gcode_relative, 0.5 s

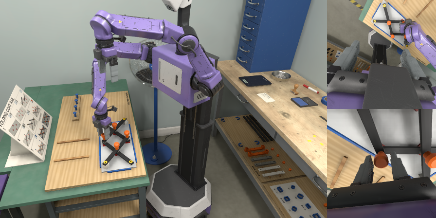R 509 -91 95, 0 0 -100, -35 94 0, 39. L 521 75 529, 0 0 -100, 0 -100 0, 94. Base. Camera 948 993 1001, -52 -66 -54, -79 61 2

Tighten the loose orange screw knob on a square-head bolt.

T1 G91 G1 X-0.6 Y0.0 Z-1.0 A0.1 B0.0 C-55.1 S0.0
